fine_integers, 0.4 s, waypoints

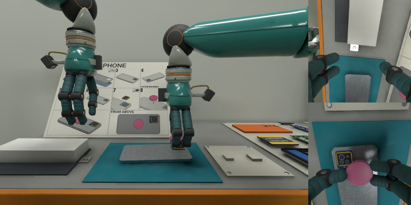R 525 -57 38, -1 0 -100, -100 -3 1, 30, tips 0 -25 129, 12 22 130, -12 21 130. L 523 162 112, -1 1 -100, 100 4 -1, 63, tips 0 40 145, 12 -40 147, -12 -40 146. Base. Head 0 8. Camera 197 0 184, 99 0 -14, 0 -100 0
52479,-5661,3842,22482,-21816,-73,2967,0,-2527,12916,1151,2172,13044,-1151,2127,12997,52338,16187,11182,-21646,-22603,49,6294,0,4047,14546,1152,-3955,14669,-1151,-3959,14648,0,0,0,-13,1415

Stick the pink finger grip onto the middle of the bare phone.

52927,-657,2728,22587,-21793,19,1484,0,-1983,12688,1151,1606,12841,-1152,1636,12809,52342,16171,11205,-21666,-22576,46,6239,0,4016,14544,1152,-3987,14675,-1151,-3964,14650,6,2,0,-16,1415
